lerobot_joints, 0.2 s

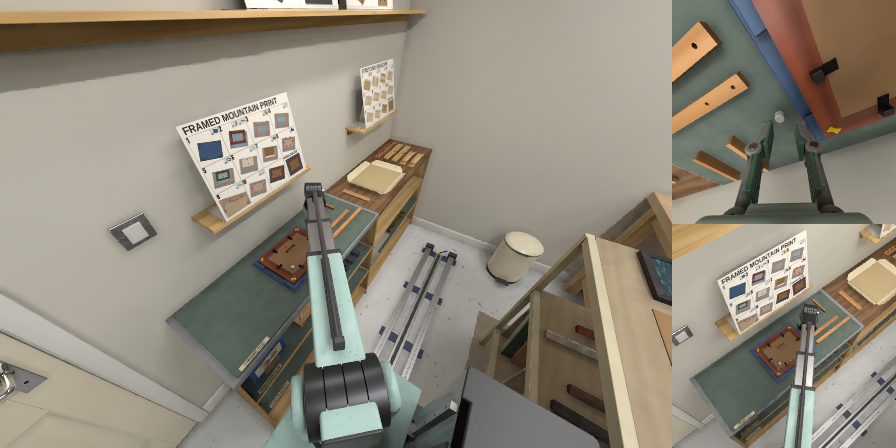R joints 48 86 134 134 5 -75 159, 582 -556 58, 19 -9 -98, 47 88 1, 27. Torso joints 664. Base. Head -56 42. Camera 1 100 841, 41 -62 -67, -83 -55 0
{"j1.pos": 47.7, "j2.pos": 85.8, "j3.pos": 133.6, "j4.pos": 133.6, "j5.pos": 5.0, "j6.pos": -74.7, "j7.pos": 159.4, "grip.pos": 28, "t1.pos": 664.0, "forward.pos": 0.0, "left.pos": 0.0, "turn_left.pos": 0.0, "pan.pos": -56.5, "tilt.pos": 42.1}

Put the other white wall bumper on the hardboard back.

{"j1.pos": 47.5, "j2.pos": 85.0, "j3.pos": 136.3, "j4.pos": 136.3, "j5.pos": 3.6, "j6.pos": -73.4, "j7.pos": 161.5, "grip.pos": 28, "t1.pos": 664.0, "forward.pos": 0.0, "left.pos": 0.1, "turn_left.pos": 0.0, "pan.pos": -56.4, "tilt.pos": 42.1}
